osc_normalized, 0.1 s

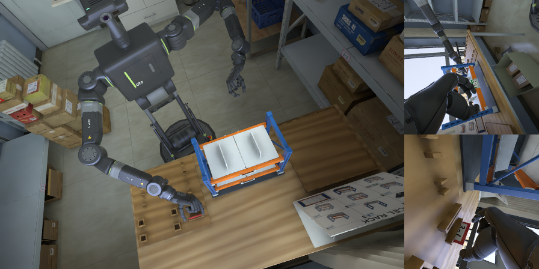R 691 -152 61, 79 -20 -58, 24 97 0, 49, tips 15 3 125, 16 90 125, 6 44 74, -10 40 66, -22 39 60. L 339 363 173, 76 0 -64, 0 100 0, 24, tips 15 -27 125, 24 -66 125, 6 -66 125, -10 -40 66, -22 -39 59. Base. Camera 899 -2 1069, -47 8 -88, 51 84 -19

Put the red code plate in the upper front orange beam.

[-0.003, 0.001, -0.023, 0.000, 0.000, 0.000, -0.01, 0.000, 0.000, 0.000, 0.000, 0.000, 0.000, 0.000, 0.000, 0.000, 0.000, 0.000, 0.000, 0.000, 0.000, 0.000, 0.000, 0.000, 0.000, 0.000, 0.000, 0.000, 0.49, 0.000, 0.000, 0.000, 0.000, 0.000, 0.000, 0.000, 0.000, 0.000, 0.000, 0.000, 0.000, 0.000, 0.000, 0.000, 0.000, 0.000, 0.000]
